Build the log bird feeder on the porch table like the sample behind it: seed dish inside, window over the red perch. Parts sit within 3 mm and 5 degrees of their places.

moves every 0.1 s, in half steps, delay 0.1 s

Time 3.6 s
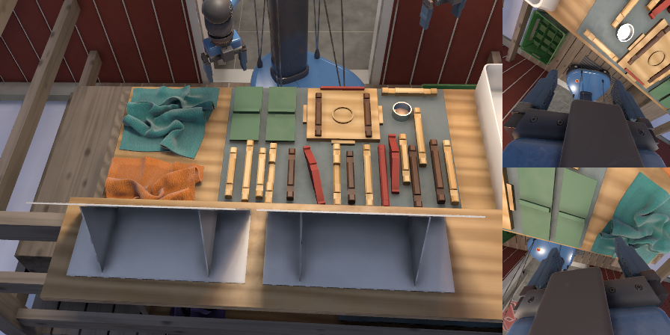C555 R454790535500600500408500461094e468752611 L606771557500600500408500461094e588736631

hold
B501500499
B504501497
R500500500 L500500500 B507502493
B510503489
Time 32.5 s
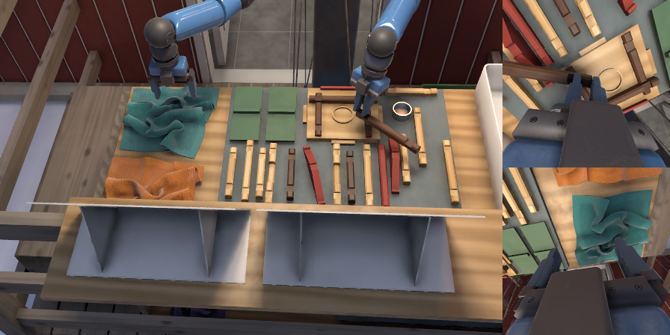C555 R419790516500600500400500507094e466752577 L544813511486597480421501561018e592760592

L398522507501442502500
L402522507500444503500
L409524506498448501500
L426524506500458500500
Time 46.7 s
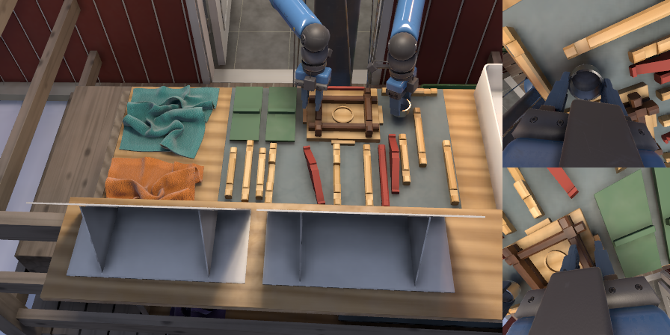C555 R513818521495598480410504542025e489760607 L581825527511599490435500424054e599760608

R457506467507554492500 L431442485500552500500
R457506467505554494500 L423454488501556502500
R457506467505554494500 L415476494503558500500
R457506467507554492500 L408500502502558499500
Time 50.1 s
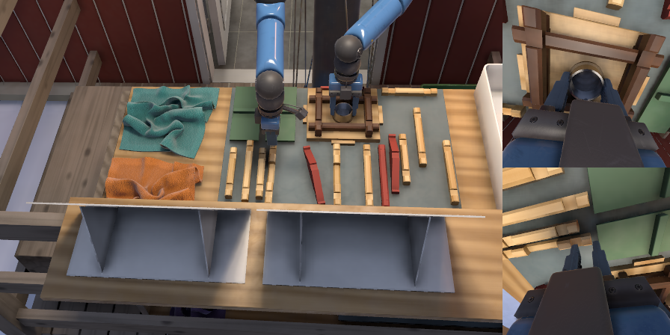C555 R485827500500600500510500599023e488755578 L540829526499599485400500508054e592760594

R500530500
R500520500
R500512500500498500477 L500500500500500500510
L501500502500500500509
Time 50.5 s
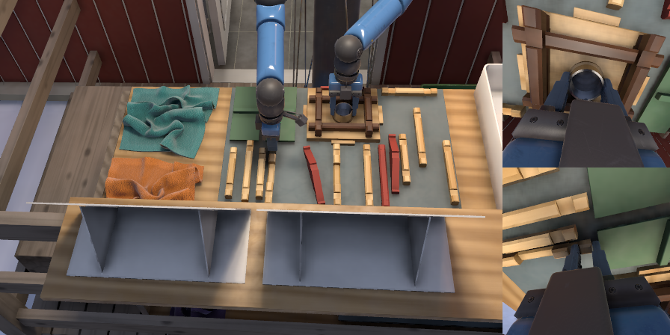C555 R485833500500600500510500599023e488755577 L540829526499599485400500508054e592760594

hold
hold
R500500500
hold
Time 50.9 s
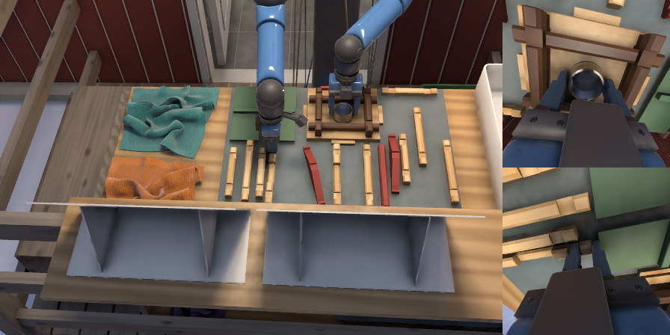C555 R485833500500600500510500600023e488755577 L540829526499599485400500508063e592760594

hold
hold
L498498501
R500492500 L498490501
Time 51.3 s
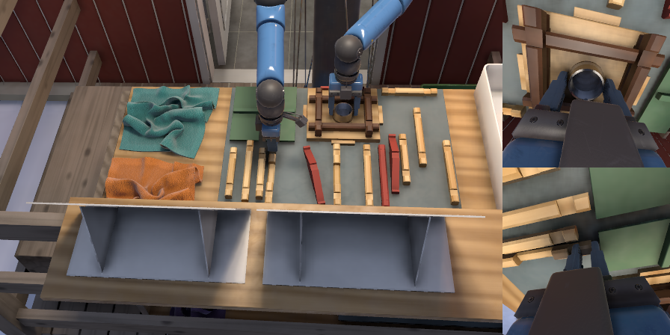C555 R485833500500600500510500600019e488755577 L540829526499599485400500508063e592760594

R501482502 L500478500
R504470505497494500500 L503462498
R506460511500484500500 L506450495
R510454520500472500500 L521452484
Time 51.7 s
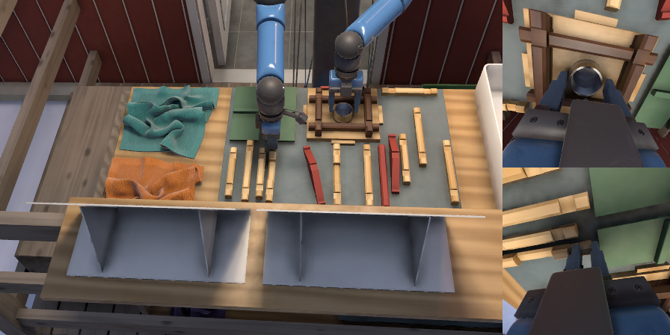C555 R486828500500600499506501600019e488756580 L540823525499599485400500509063e593760595

R514450525500462500500 L541462471500500500468
R519452528500454500500 L565480453497500500500
R523458533501448502500 L582498440496498501500
R523462537501444502500 L594508431496498501500
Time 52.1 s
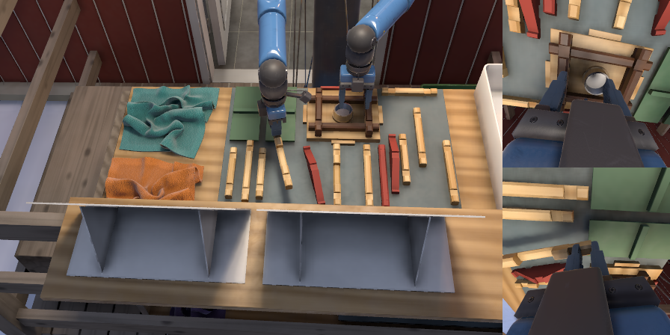C555 R489818506500600499475501597018e489758588 L551816518498599484400500508055e594760595

R526464538502444499500 L597514426494500499500
R530472543502446499500 L599516425493500498500
R535484549500446500500 L600516427493500498500
R544496555500444500500 L598514428494500499500
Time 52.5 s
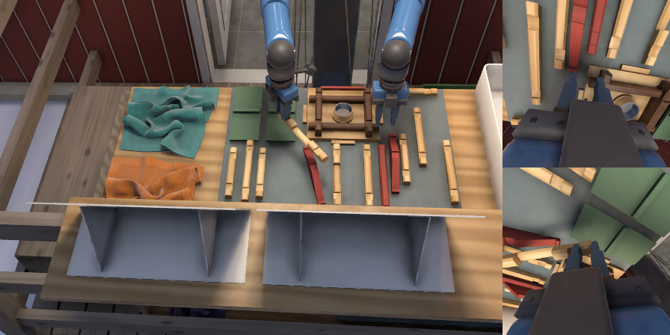C555 R495811515500600499436501577018e490760597 L573820502498598481400500508031e594760589

R552506561502444499500 L598514428494498499500
R554510565502446499500 L600514427494498499500
R554512565500446500500 L598514428494500499500
R552516561500448500500 L590514434494500499500
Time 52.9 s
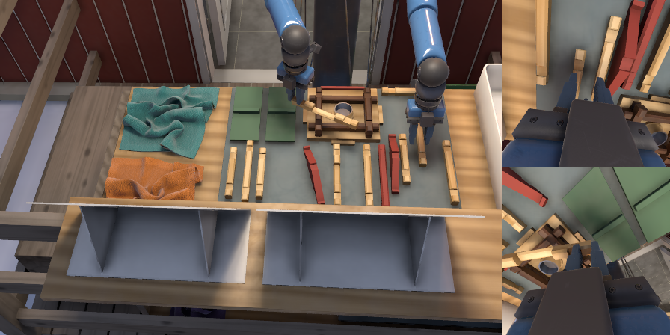C555 R506812529500600499410500543018e489760608 L595823486498597478400499508031e597757576

R547518555500454500500 L576510442494500499500
R537518542502464499500 L554506459
R526520531502474499500 L533504475
R513516518500486500500 L513502488
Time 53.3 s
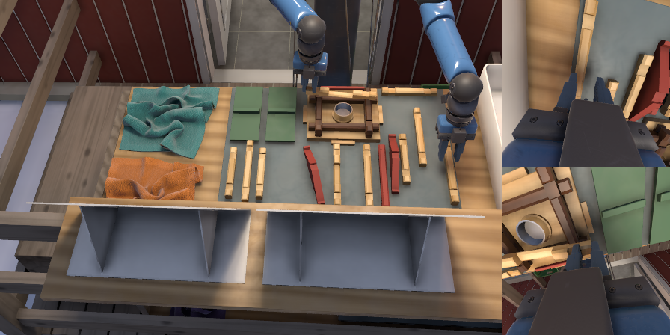C555 R516816540500600500401500512018e486760615 L610825475497597475400499508031e601754567

R505512506
R501506502500500497500 L500498500
hold
R500500500500500500500
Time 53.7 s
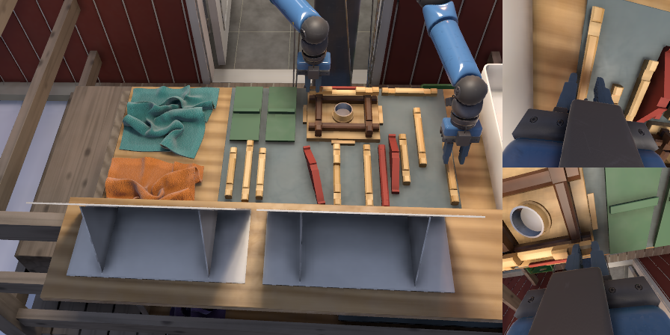C555 R517818541500600500400500508018e486760615 L611825474498597475400500508031e601754566

L500500500
hold
R498502501 L500506500
R498506501 L499514498
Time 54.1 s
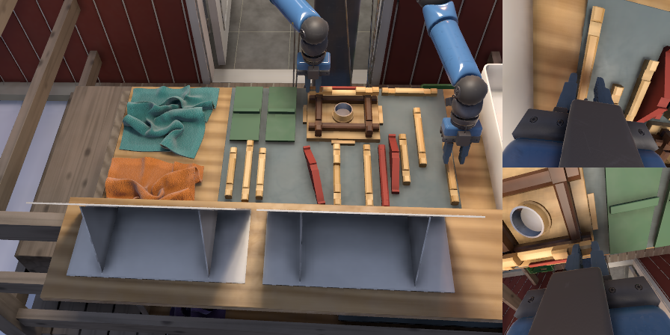C555 R517818541500600500400500508018e486760615 L611826474498597475400500508031e601754566

R500510503 L499522498497500500500
R501514502 L499530498
R500514500 L498534501
R500512500 L500528500
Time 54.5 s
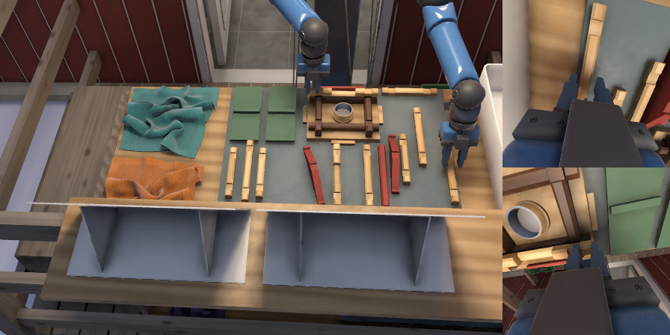C555 R517821542500600500400500508018e486760615 L611831473498596474400500508031e601753565

R500508500 L500520500
R500506500500498500510 L500512500500500500468
R500502500
L500500500
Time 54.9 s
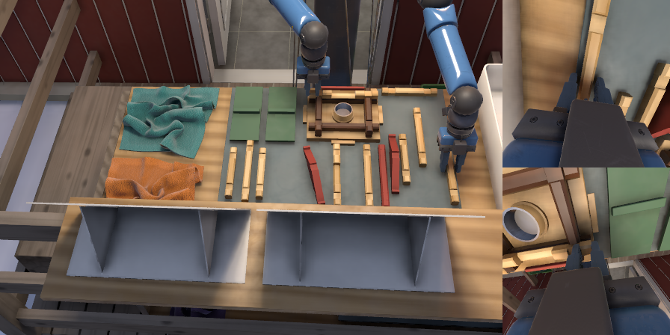C555 R517823541500600500400500507018e486760615 L611836473498597474400500508031e602753564

hold
hold
hold
R500498500
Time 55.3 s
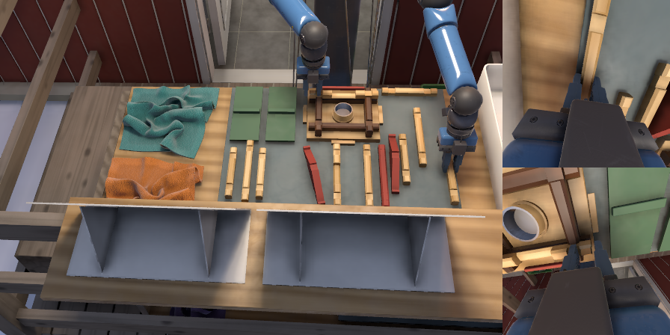C555 R517823542500600500400500507028e486760615 L611836473498596474400500508019e602753564

R500492500 L500492500
R499484498 L498482501
R490478487498500501500 L490470507500506500500
R482476473496500501500 L477462513500516500500
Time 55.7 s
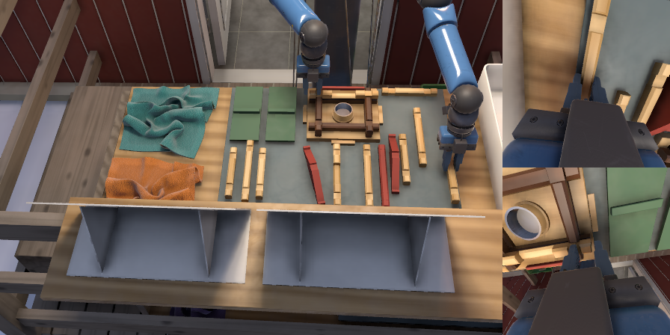C555 R516820540500600499400500507028e486760615 L610832474498596474400500510019e601754566

R471480452493500500500 L459458521500526500500
R458486431490500500500 L443456531500536500500
R446496415488500501500 L431458538500546500500
R440506405487500502500 L420462540501554502500
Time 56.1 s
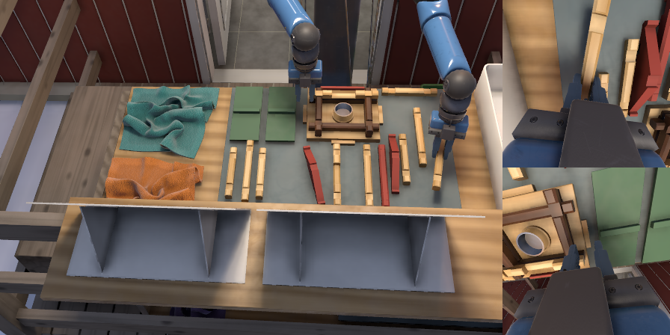C555 R507817526500600492400500507028e489760608 L598822480491596475407501536019e598757574

R438510402484500502500 L417464543501556502500
R438510402484500502500 L418462544500556500500
R438512402487500502500 L417462546500556500500
R439514403488500501500 L415466547501556502500
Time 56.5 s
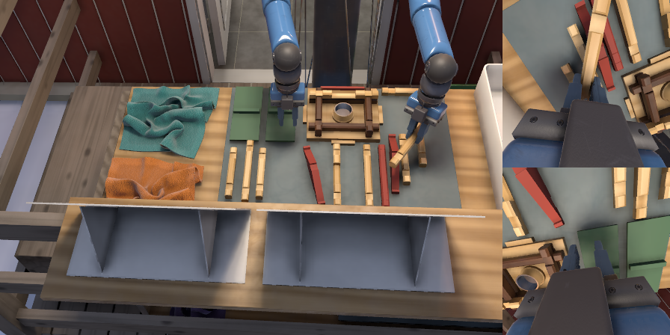C555 R494820504499598482400500507028e490759594 L580814490482596481430501571019e595758581

R439516406490500503500 L415476547501556502500
R440518408491502502500 L413488548500556500500
R446518415493502500500 L412502549500556500500
R455514431494500502500 L412516549500554500500
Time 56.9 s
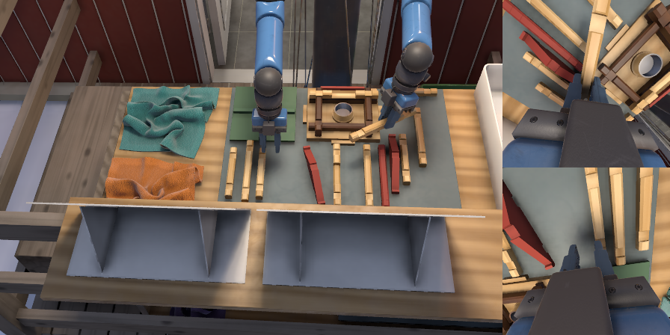C555 R481824484498597476400500508028e487755577 L561811501476597490466501594019e593759584

R469508453496500501500 L416526548501552502500
R483504470 L424532545501548502500
R492502486 L439532536500536500500
L459528526500526500500
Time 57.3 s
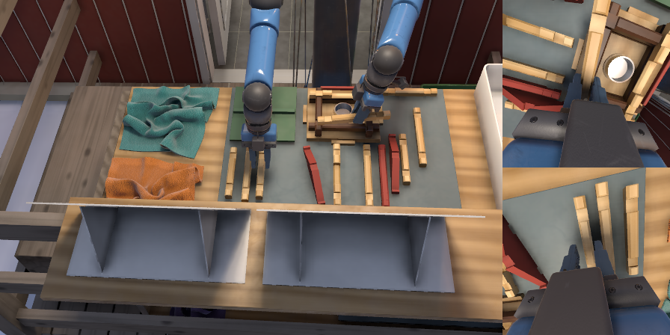C555 R476825476498597475400500508028e485751569 L544818510474597500501501600019e590759584

L478520514500514500500
L491512504500506500500
L498506501
hold
